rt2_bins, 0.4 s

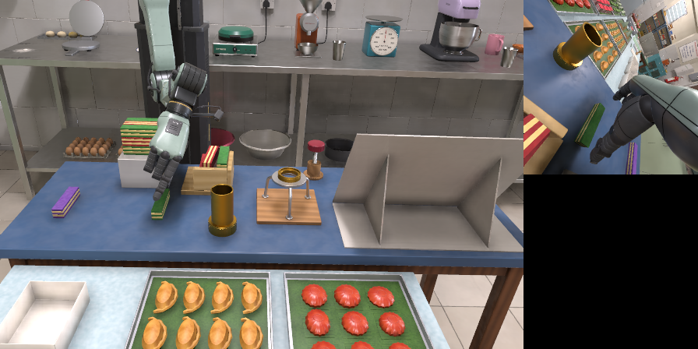R 618 181 81, 5 -36 -93, 99 14 0, 82, tips 20 -13 147, 20 124 149, 8 52 89, -13 48 80. Base. Camera 1510 513 602, -88 -8 -47, -11 99 3

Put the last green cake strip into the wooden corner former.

0 129 126 107 128 128 128 74 128 128 128 128 128 128 128 128 128 128 128 128 128 128 128
